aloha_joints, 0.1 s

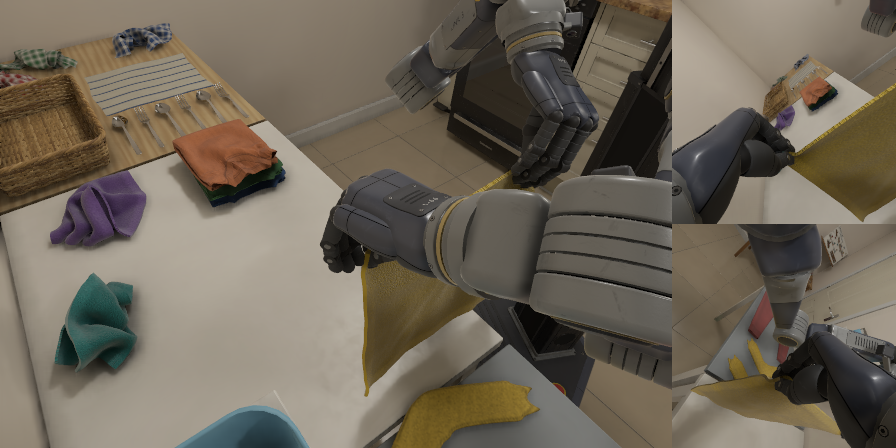R joints -22 64 -41 99 57 -90 -24, 291 218 1077, 28 24 -93, -40 91 11, 0, tips 13 41 124, 22 50 126, 4 49 126, -13 47 121, -28 49 109. L joints 48 64 -19 74 84 -108 -51, 516 324 1096, 20 -26 -94, -44 84 -32, 0, tips 15 -42 125, 22 -54 127, 3 -49 125, -12 -47 121, -28 -49 109. Torso joints 558. Base. Camera 590 592 1415, -10 -69 -71, -99 15 0
[0.845, 1.125, -0.326, 1.300, 1.467, -1.891, -0.892, 0.00, 0.015, -0.042, 0.125, 0.022, -0.054, 0.127, 0.003, -0.049, 0.125, -0.012, -0.047, 0.121, -0.028, -0.049, 0.109, -0.389, 1.119, -0.713, 1.733, 1.001, -1.579, -0.427, 0.00, 0.013, 0.041, 0.124, 0.022, 0.050, 0.126, 0.004, 0.049, 0.126, -0.013, 0.047, 0.121, -0.028, 0.049, 0.109, 0.558, 0.000, 0.000, 0.000]

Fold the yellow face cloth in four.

[0.874, 1.140, -0.368, 1.273, 1.514, -1.908, -0.930, 0.00, 0.022, -0.088, 0.096, 0.018, -0.024, 0.112, 0.005, -0.038, 0.118, -0.012, -0.047, 0.121, -0.028, -0.049, 0.109, -0.409, 1.136, -0.692, 1.715, 1.038, -1.585, -0.418, 0.00, 0.021, 0.085, 0.097, 0.018, 0.024, 0.112, 0.006, 0.034, 0.117, -0.013, 0.047, 0.121, -0.028, 0.049, 0.109, 0.557, 0.000, 0.000, 0.000]
